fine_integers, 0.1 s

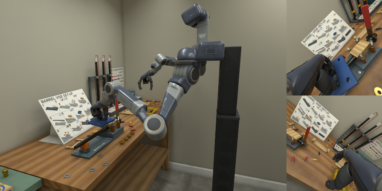R 443 -183 275, 0 -1 -100, 100 0 0, 69, tips 15 5 125, 24 89 126, 6 89 126, -10 40 66, -21 39 59. L 544 267 155, 7 -2 -100, -96 26 -7, 4, tips 18 -32 107, 19 -57 109, 6 -45 63, -10 -43 56, -22 -42 51. Base. Camera -58 1120 501, 37 -91 -20, -93 -37 -2
44309,-18323,27492,22210,22130,-45,6892,1491,502,12457,2405,8887,12580,619,8899,12575,-975,4004,6586,-2105,3925,5936,54414,26655,15509,-18800,24641,-828,381,1832,-3231,10716,1859,-5691,10933,632,-4533,6254,-982,-4295,5551,-2180,-4184,5097,0,0,0

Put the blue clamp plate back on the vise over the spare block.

44256,-18367,27513,22212,22134,-27,6895,1488,530,12458,2407,8871,12580,616,8908,12578,-980,3995,6583,-2078,3930,5942,55697,21854,15934,-19698,23819,-865,0,1632,-4831,9516,2371,-3390,9039,630,-4536,6246,-993,-4319,5518,-2112,-4099,5177,-2,-8,0
